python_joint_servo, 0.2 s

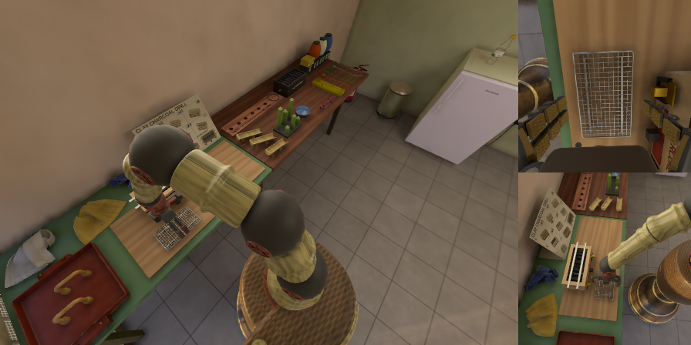R joints -22 24 39 88 0 29 -77, 542 205 53, 0 -1 -100, 99 16 -1, 132. Torso joints 252. Base. Camera 33 147 953, 43 -38 -82, -66 -76 0
arm.servo_j([-0.381, 0.417, 0.680, 1.531, -0.004, 0.515, -1.344])
arm.gripper.move(0.132)
torso.move(0.252)
base.move(0.000, 0.000, 0.000)

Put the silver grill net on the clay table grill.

arm.servo_j([-0.380, 0.450, 0.696, 1.516, 0.000, 0.474, -1.349])
